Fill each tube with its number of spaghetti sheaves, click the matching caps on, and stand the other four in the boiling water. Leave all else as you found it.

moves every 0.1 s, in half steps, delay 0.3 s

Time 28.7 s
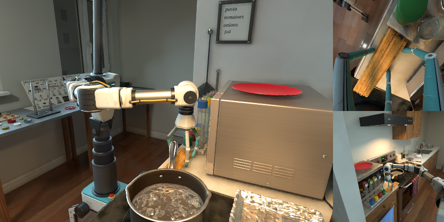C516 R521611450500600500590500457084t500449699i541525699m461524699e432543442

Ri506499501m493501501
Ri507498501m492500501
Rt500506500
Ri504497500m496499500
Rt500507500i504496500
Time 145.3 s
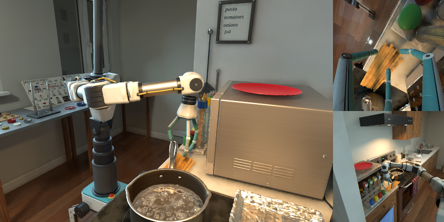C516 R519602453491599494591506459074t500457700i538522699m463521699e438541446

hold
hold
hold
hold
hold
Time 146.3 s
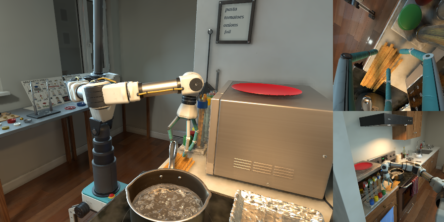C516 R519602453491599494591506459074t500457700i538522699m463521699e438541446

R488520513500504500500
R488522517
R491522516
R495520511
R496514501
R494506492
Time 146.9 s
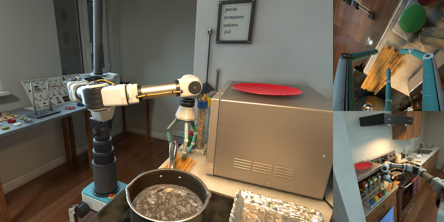C516 R517606454491599494590506457074t500457700i538522699m463521699e436543444

R494500486
R493496481
R498496479
R503496478
R507496477
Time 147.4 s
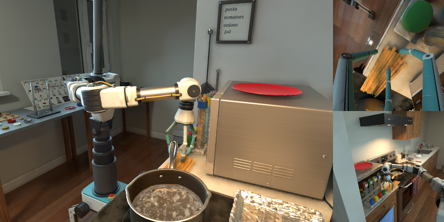C516 R516608453491599494590506457074t500457700i538522699m463521699e435544444

R509498478
R509498478
R508496482
R507492492
R504488501
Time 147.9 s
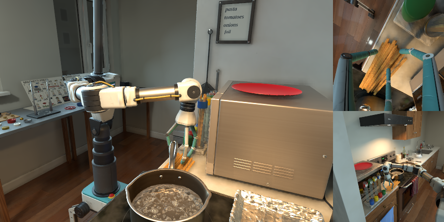C516 R518608447491599494590506457074t500457700i538522699m463521699e436544444

R501482509
R499478510
hold
hold
R498496506
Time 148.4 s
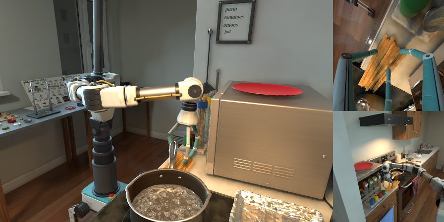C516 R519606446491599494590506457074t500457700i538522699m463521699e436543445

hold
hold
R501500503500502500500t500506487i495497489m505497487
R506506502501504498500t500511472i490494474m510494472
R508510500501504496500t500512472i490494471m509495472
R508512500502504494500t500510484i492495482m508496484
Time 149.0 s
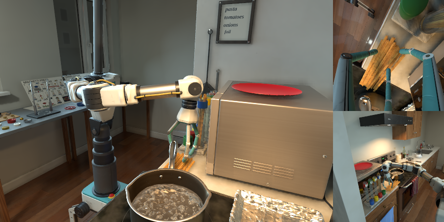C516 R519605447491599494590506457068t500459696i535520696m466520696e437542445

R508512500502504494500t500510495i492495494m508495495
R510514501504504495500t500506499i495497499m505497499
R510516501504504495500t500506499i495497499m505497499
R510516501504504495500t500503498i497498498m503498498
R510516501502504494500t500507497i492496496m508495496
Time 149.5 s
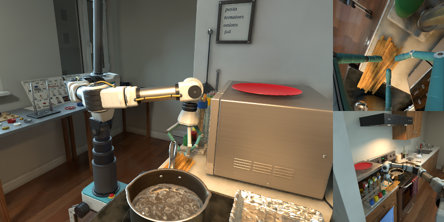C516 R521608447494600496589504455032t500478668i519511668m481511668e437544444

R510516501502504494500t500501500i498499500m502499500
R510516501502504494500t500504499i495497499m505497499
R510516501502506494500t500497502i503502502m497502502
R508514500
R508514502503504497500
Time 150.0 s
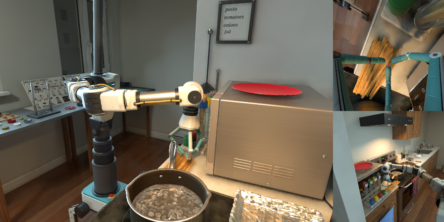C516 R524612447497600498588502452018t500484666i513508666m487507666e436546444

R506514502
R503516503
R499514502
R499512504
hold
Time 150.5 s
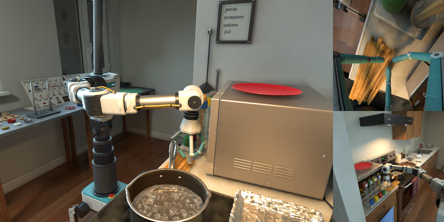C516 R525615446499600500587501450024t500481667i516509667m484509667e437549444

hold
hold
R499498502
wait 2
Rt500505500i496498500m504498500
R499498504
Rt500505500i496498500m504498500
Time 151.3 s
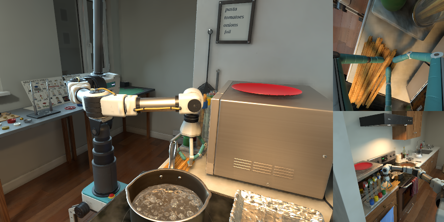C516 R525617446499600500587501450024t500481667i516509667m484509667e437549444

Rt500505500i496497500m504498500
Rt500500501m504497500
Rt500499500i496497500m499500500
Ri496497500
Ri496497500
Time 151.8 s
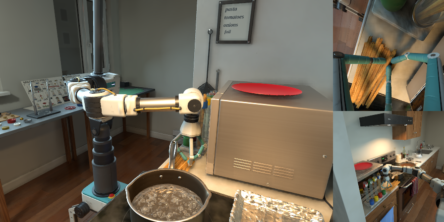C516 R525617447499600500587501450012t500487668i511507668m490507668e437549444

Rt500502499i499499499m502499499
Rt500505498i498497497m505497498
Rt500505497i497497496m506497497
Ri497496497m504497498
Rt500504498m501497499
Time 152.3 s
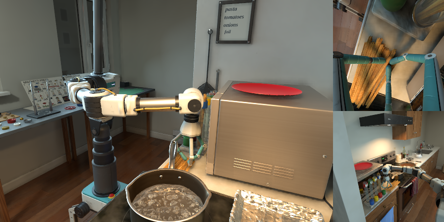C516 R525617447499600500587501450010t500487667i507506667m490506667e437550444

Ri498496499
hold
hold
Rt500507496i495493496m504495497
Rt500512493i489492492m511492493
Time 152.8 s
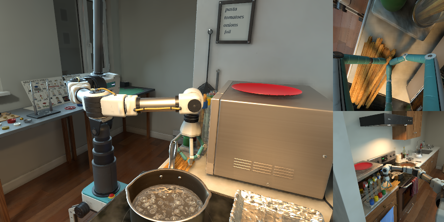C516 R525617447499600500587501450007t500487667i506505666m493506666e437549444

Rt500513493i487491491m512491492
Rt500512494
Rt500509496i490491491m510491492
hold
hold
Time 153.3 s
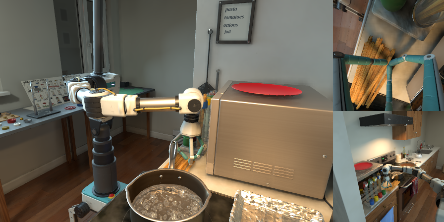C516 R525617446499600500587501450003t500491663i504506667m495506666e437549444

hold
R499494502
R499490502
R499484504e497490501
R498472508
R496464511
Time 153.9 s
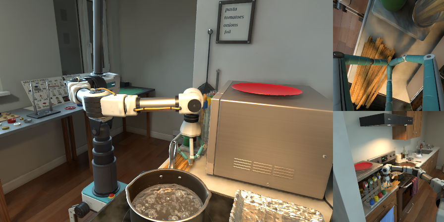C516 R525617446499600500587501450003t500491663i504506667m495506666e437549444

R497468510
R498480508
hold
hold
hold
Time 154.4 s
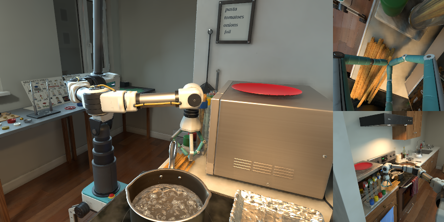C516 R525612447499600500587501450003t500491663i504506667m495506666e437546444

R496480507499500497500
R494460513499502496500
R483432522500506492500
R472412529503512484500
R456400541504520474500
R445394550507528463500
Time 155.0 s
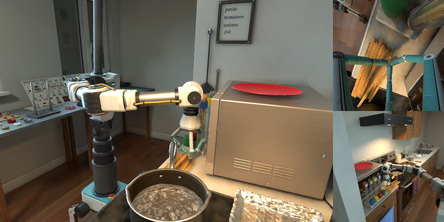C516 R525609448501600500586499450003t500491663i504506667m495506666e435544443

R441392563508534454500
R444388571509536450500
R457388579510538449500
R468386582512538449500
R480386584512538449500e437476489
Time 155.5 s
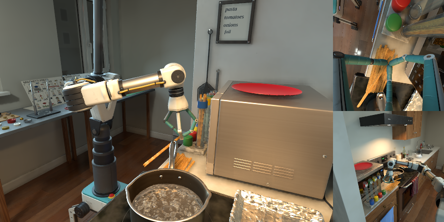C516 R517589457523597501575483436003t500491663i504506667m495506666e415540434

R493386584512538449500
R503388583510540449500
R512388581510540449500
R520388577510538449500
R527386575510538447500
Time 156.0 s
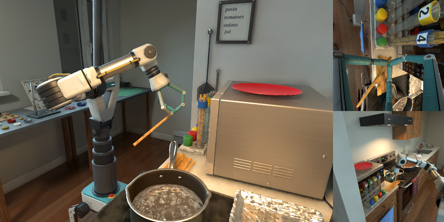C516 R514565472556583496545466417003t500491663i504506667m495506666e403535432

R533386569510538447500
R538384566510540447500e553438533
R543384557510540447500
R547384552510540447500
R550382543508540446500
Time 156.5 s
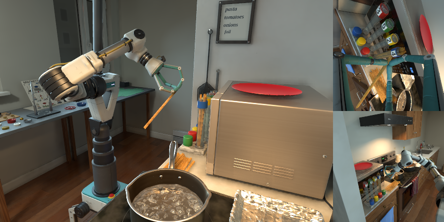C516 R521541486580558482507463408003t500491663i504506667m495506666e410525436

R553380531508540446500
R553380517508540448500
R553380504508538448500
R552388487508538448500i489490490m511491491
R550398474507536450500
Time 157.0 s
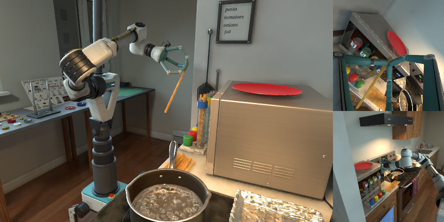C516 R532515493588529461468474409003t500491663i504506667m495506666e426511448

R544420468507530458500e528472538
R535442467504524468500e511468531
R520464477502514480500e500472521
hold
hold
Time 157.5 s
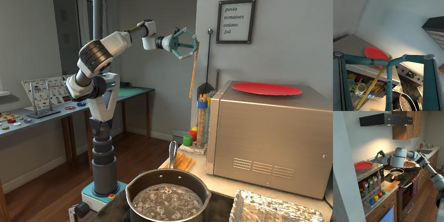C516 R542493488581504441441495419003t500491663i504506667m495506666e434504459

R499498502
hold
hold
R508498500
R521500494501500498500
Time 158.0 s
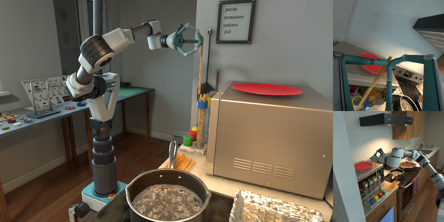C516 R544490485578499437437499422003t500491663i504506667m495506666e434502460

R533500489
R538500487
R535500488
R529506488
R519518493
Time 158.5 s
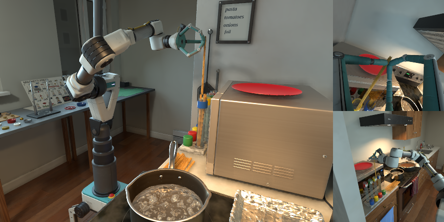C516 R548490483578499437437500422003t500491663i504506667m495506666e436503460

R509532497
R499548502
R496566505
R496592507e504524487
R498614506e505520491
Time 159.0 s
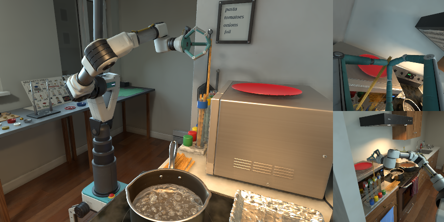C516 R552495481578498437437500422003t500491663i504506667m495506666e437506460

R498632506e506514495
R499638504e505500504
R499640504e512494514
R499632504e518486524
R497610503e518482529
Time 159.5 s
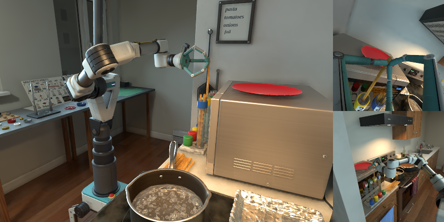C516 R552518481578498438438500422003t500491663i504506667m495506666e439509458

R497582501e516482528
R497548501e509488518
hold
hold
hold
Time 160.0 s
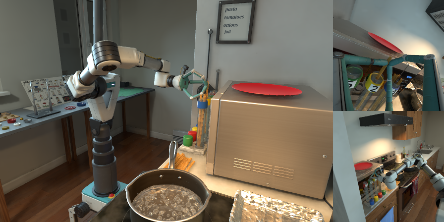C516 R552539481578498438438500422003t500491663i504506667m495506666e442506464

hold
hold
R498496506t500506501i492492495m508492496
R496494507t500492519i505499515m495500515
R488490513t500474532i522509527m481508525e496490505
R479488519t500469528i528513524m474512524e493478510
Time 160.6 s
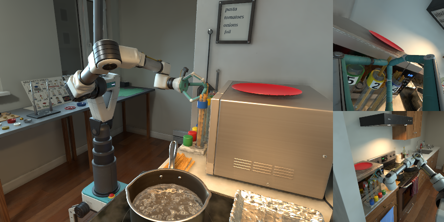C516 R552540481578498437437500422003t500491663i504506667m495506666e442505464

R464486529499498502500i526514516m477513516e484460518
R449486536498496506500t500491504i513508506m486508507e475458513
R434492536497488518500i505503502m494504503
R426500529495480528500
R420512515492472539500
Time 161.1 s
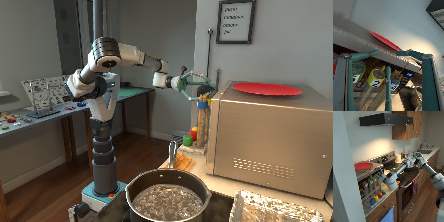C516 R548539484578499438438500422068t500458699i535520699m466520698e440500467

R419524504492468546500
R420534496491466550500e373512418
R425540491490464551500
R428546490490462551500
R432548489490462551500
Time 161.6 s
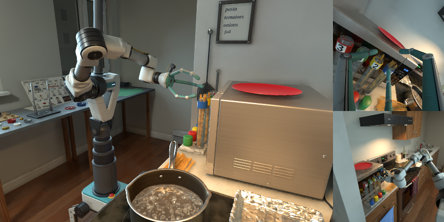C516 R534542489586515451453483413074t500456699i537522699m463522699e421496456

R435550488492462552500
R440552485492462552500
R445554481492462552500
R451556476490462551500
R459558470490460551500
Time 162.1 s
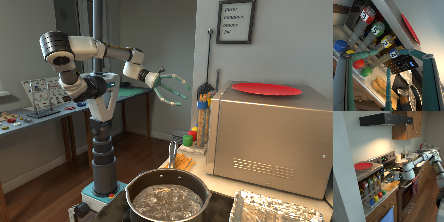C516 R519554487585543471486465407074t500456699i537522699m463522699e397503444

R468560467490460551500e466544475
R479564460490460551500
R489564455490462551500
R499562449490462551500
R509562444490462551500
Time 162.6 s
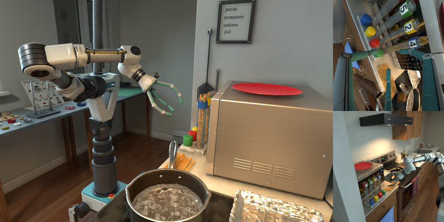C516 R509568482570571488524461411074t500456699i537522699m463522699e387511438

R520558441490462551500
R527556441488462551500
R533554441488462551500
R537552442489462549500e613502527
R538550447490464547500
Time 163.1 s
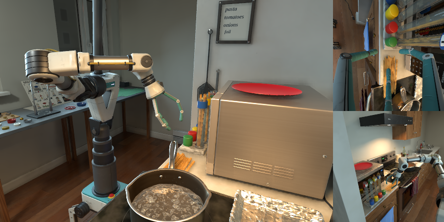C516 R508583471542591498559471425074t500456699i537522699m463522699e399515438

R538546453491468543500
R532540464493472537500
R525534472493476529500
R519530481495480524500
R513528485493484521500
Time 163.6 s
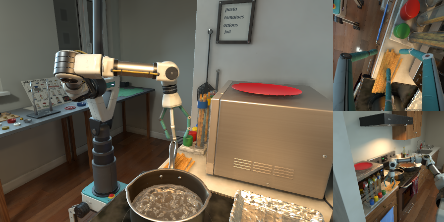C516 R514594459509600498582491444074t500456699i537522699m463522699e422516444

R509524490495488517500
R508520494496490513500
hold
R500504500
hold
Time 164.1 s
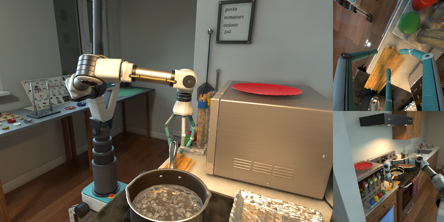C516 R517601455493600495589504455074t500456699i537522699m463522699e434519449

hold
hold
R494506505497500501500
R490514505
R486520506497498501500
R486522504
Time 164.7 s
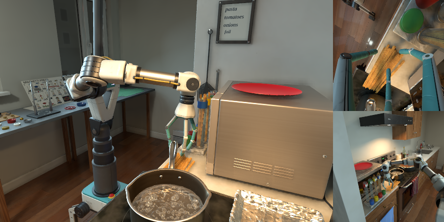C516 R517602454491599494590506457074t500456699i537522699m463522699e435519450

R488522505
R493522502
R494514498
R494506492
R492500485e493516489
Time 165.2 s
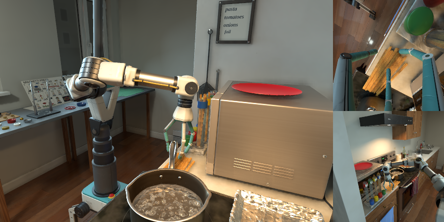C516 R515607455490599493590506458074t500456699i537522699m463522699e434521449

R493498481e493522487
R498498479e497526489
R505498478e504526493
R507498477
R509498478
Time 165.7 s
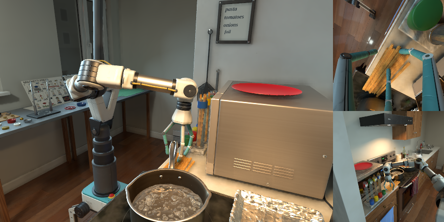C516 R514608451490599493590506458074t500456699i537521699m463522699e432524447

R509496478
R510496482
R507492492
R504488501
R500482508
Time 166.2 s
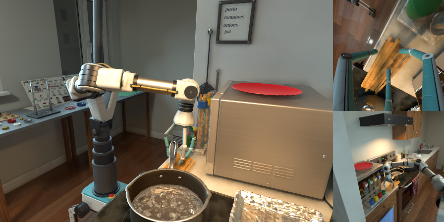C516 R516608446490599493590506458074t500456699i537521699m463522699e434526447

R499478510
hold
hold
R499494504
hold
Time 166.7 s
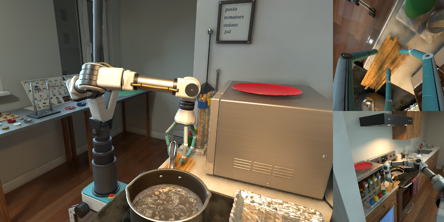C516 R516605447490599493590506458074t500456699i537521699m463522699e434525447

hold
hold
R501504503501502498500t500504493i498499495m502498496
R506508502501504496500t500510478i493496480m507496481
R508514500504504495500t500513470i489494469m510494469
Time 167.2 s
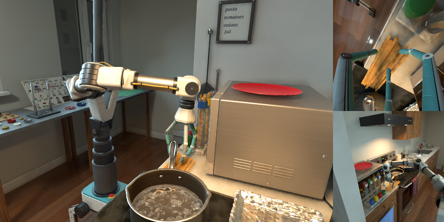C516 R516605447490599493590506458074t500456699i537521699m463522699e434525447

R508514500504506495500t500511479i491495477m509495476
R508514500504506495500t500510491i492496489m508495488
R508514500504506495500t500509499i492495498m508495498
R508514500502506494500t500505500i495497500m505497500
R510514501502506494500t500501500i500499500m501500500
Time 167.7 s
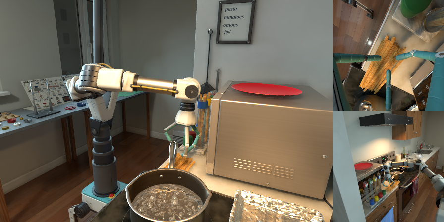C516 R518608447493600495589504455039t500475668i523513668m477513668e434527446

R508514500502506494500t500504498i496498498m504498498
R510514503504506495500t500501500i498499500m502499500
R508514500504506495500t500503498i496498498m504498498
R510514501504506495500t500499501i501500501m499500501
R508514500504504495500
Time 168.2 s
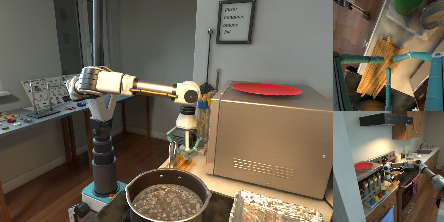C516 R520611446496600497587502451024t500482667i516509667m484509667e434529446

R508514502504504495500
R506516502
R503516503
R501514503
R499512502
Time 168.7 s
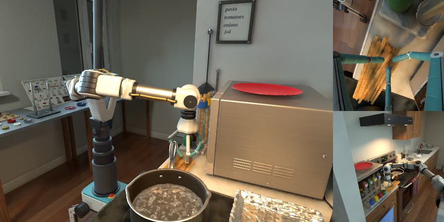C516 R522615446500600500586501448025t500481668i517509668m483509668e434532445

hold
hold
R499500504
hold
hold
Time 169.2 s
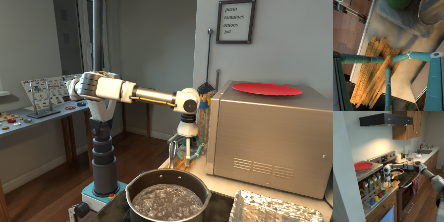C516 R523617446500600500586500448025t500481667i517509668m483509668e434533445

hold
Rt500502500i497499500m503499500
Rt500505500i495498500m504498500
R499496502m504498500
Rt500504501i496497500m504497500
Rt500504501i496497500m504497500
Rt500499500i496497500m504497500
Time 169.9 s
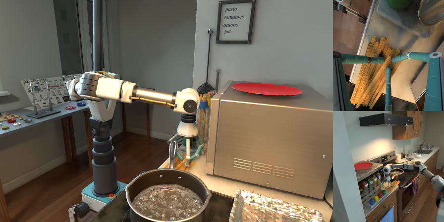C516 R523617446500600500586500448017t500485667i513508668m487508667e434533445

Ri495497499m499500499
Ri495497499
R497498503i496497500m498501500
Ri496496500
Rt500502499i499498499m502499500
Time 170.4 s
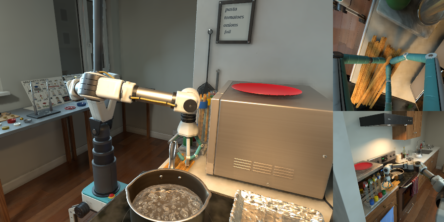C516 R523617446500600500586500448011t500485668i507505668m490506667e434533445

Rt500505497i497497496m505498497
Ri497497496m505498497
Rm503498498
Rt500504499i497496498
hold
